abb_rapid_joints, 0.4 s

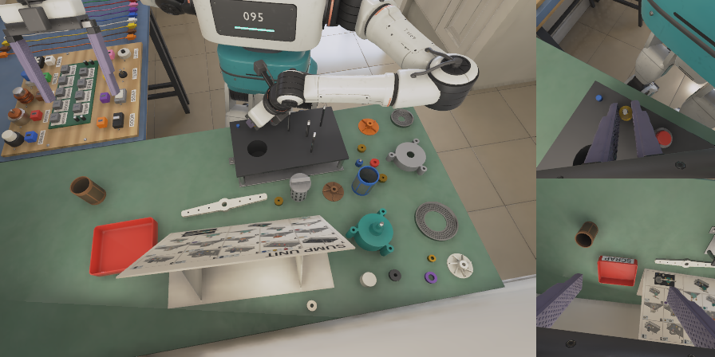R joints 151 75 -112 116 -72 91 -154, 418 -320 1125, 46 14 -88, -30 95 0, 128. L joints 96 38 -99 127 -70 58 -40, 260 5 893, -28 -44 -86, -84 54 0, 19. Torso joints 303. Base. Camera 769 166 1572, -43 -11 -90, -18 98 -3
T_ROB_R: MoveAbsJ [151.1,75.0,-111.8,116.5,-71.6,90.6,-154.5], vmax, fine, tool0;
T_ROB_R: g_MoveTo 128.0;
T_ROB_L: MoveAbsJ [96.0,37.8,-98.9,127.2,-69.7,57.7,-40.4], vmax, fine, tool0;
T_ROB_L: g_MoveTo 18.8;
Set_torso [302.9];
Set_base [0.0,0.0,0.0];

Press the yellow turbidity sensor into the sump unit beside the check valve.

T_ROB_L: MoveAbsJ [96.0,37.7,-98.9,127.1,-69.6,57.8,-40.4], vmax, fine, tool0;
T_ROB_L: g_MoveTo 29.8;
Set_base [0.2,0.0,0.0];
